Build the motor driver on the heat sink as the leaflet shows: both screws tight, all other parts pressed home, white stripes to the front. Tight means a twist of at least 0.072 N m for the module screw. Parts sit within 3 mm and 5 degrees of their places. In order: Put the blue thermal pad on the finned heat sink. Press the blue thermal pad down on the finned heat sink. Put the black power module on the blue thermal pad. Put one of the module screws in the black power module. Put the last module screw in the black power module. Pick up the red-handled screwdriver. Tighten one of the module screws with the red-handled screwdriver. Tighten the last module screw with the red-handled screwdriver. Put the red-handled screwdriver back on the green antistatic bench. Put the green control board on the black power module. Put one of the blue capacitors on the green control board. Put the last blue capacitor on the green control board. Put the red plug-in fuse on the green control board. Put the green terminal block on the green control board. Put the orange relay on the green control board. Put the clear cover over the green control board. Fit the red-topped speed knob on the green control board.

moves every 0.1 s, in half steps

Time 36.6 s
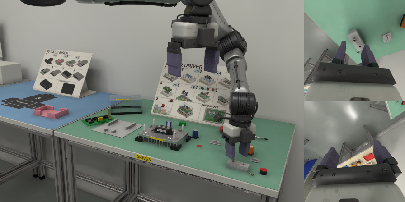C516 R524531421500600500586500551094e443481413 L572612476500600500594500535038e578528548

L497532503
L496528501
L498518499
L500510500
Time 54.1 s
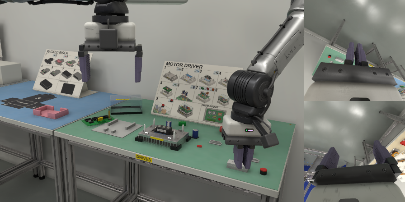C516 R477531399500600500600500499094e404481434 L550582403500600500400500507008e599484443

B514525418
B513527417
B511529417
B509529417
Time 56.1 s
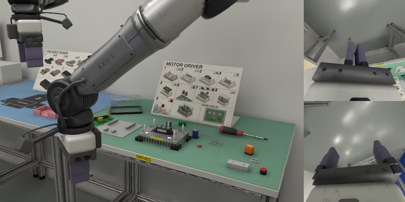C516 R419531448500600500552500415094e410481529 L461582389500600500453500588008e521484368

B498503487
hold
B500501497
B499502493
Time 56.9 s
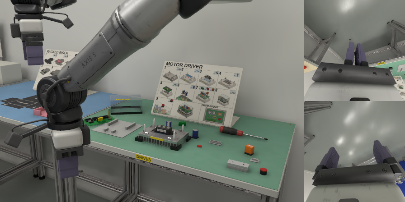C516 R417531457500600500545500411094e415481538 L455582394500600500461500592008e513484368

B493509459
B492511454
B491513449
B489514443
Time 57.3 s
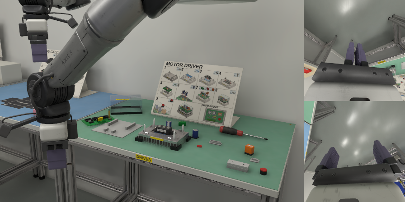C516 R417531471500600500532500405094e427481552 L446582403500600500474500597008e500484370

B486514438
B484515434
B483517430
B481517426
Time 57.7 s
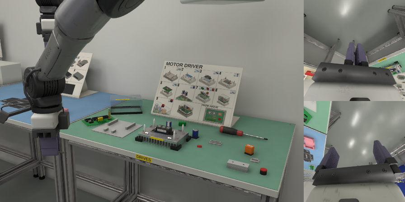C516 R423531492500600500512500401094e448481570 L437582420500600500494500600008e483484377

B478515424
B476515421
B475515419
B473513417
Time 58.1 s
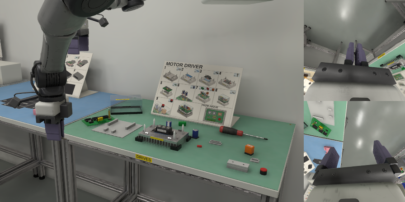C516 R437531517500600500488500401094e480481587 L433582444500600500518500598008e468484391

B471512417
B471510417
B470508416
B470506417
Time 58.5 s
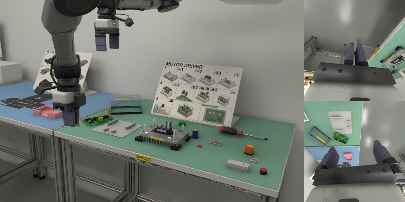C516 R461531542500600500463500407094e520481598 L439582472500600500542500591008e458484412

B471504419
B472502421
B473500423
B474499426
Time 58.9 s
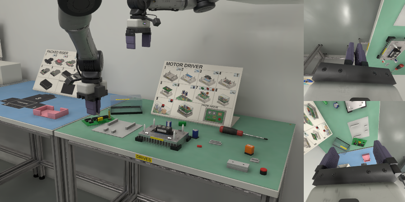C516 R490531562500600500442500419094e561481601 L451582499500600500563500578008e456484436

B476498429
B479496433
B481495438
B483496443
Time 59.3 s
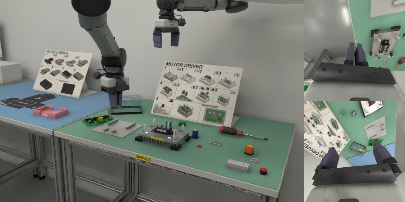C516 R518531575500600500426500432094e597481599 L468582522500600500578500563008e460484459

B485495447
B487495453
B489496459
B491496465
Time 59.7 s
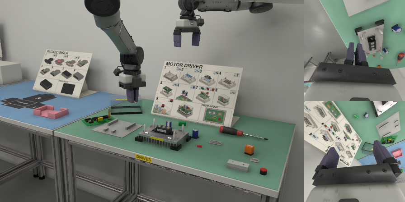C516 R540531581500600500417500444094e621481594 L482582536500600500586500551008e465484476

B493496471
B495497477
B496498484
B498499492
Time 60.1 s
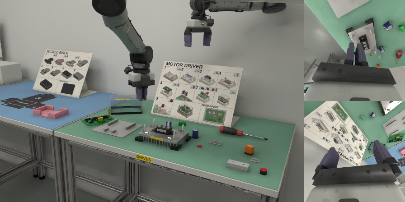C516 R551531584500600500413500450094e632481591 L490582543500600500590500544008e468484484

hold
hold
hold
hold
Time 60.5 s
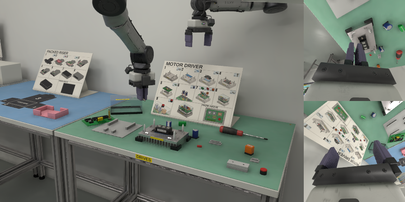C516 R551531584500600500413500450094e633481591 L490582544500600500590500544008e468484484

hold
L509504497512496508500
L521508494527492515500
L531510489538490520500e494512477
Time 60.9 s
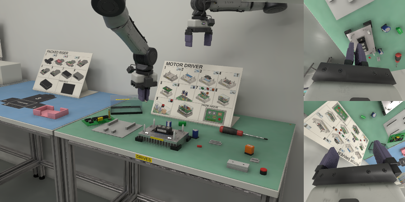C516 R551531584500600500413500450094e633481591 L492583543494599510588500547008e468485482

L537510488543490524500e499530468
L541512488546488527500
L541516488549486530500
L541518488550486534500
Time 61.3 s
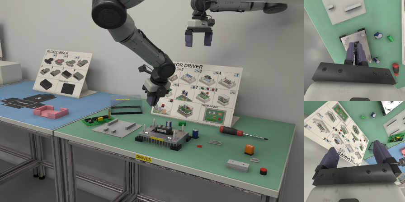C516 R551531584500600500413500450094e633481591 L501586540473588540584501555008e469495474

L542520486551486537500
L545522483553486539500
L546524481552486541500
L548528481550484543500
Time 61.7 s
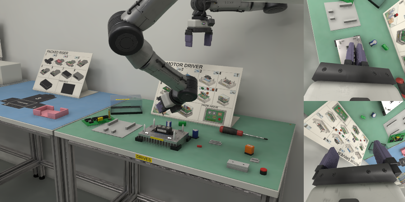C516 R551531584500600500413500450094e633481591 L511591536447556564577500563008e483514470

L546532479550484543500e606582510
L542536479541488538500
L530542484527492527500
L516540490516494515500
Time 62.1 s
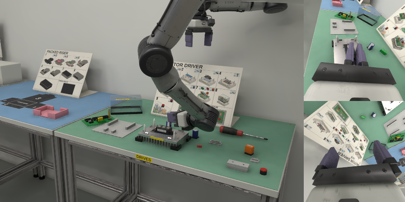C516 R551531584500600500413500450094e633481591 L519599532431519570571500570008e504529472

L506528495
L500516500499498502500
L499508502
hold
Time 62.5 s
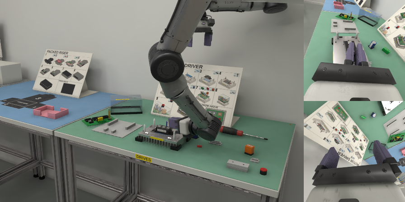C516 R551531584500600500413500450094e633481591 L520603532429515569570500571008e510532472

L500502500
hold
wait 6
L503500499502500501500
L504502499
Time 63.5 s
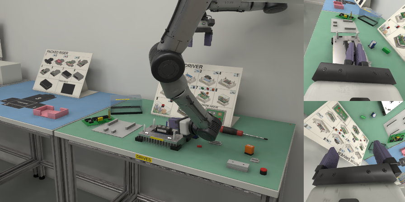C516 R551531584500600500413500450094e633481591 L520603532429514569570500572008e511532472

L504506499500502500500
L503510499
L501514498
L502512501
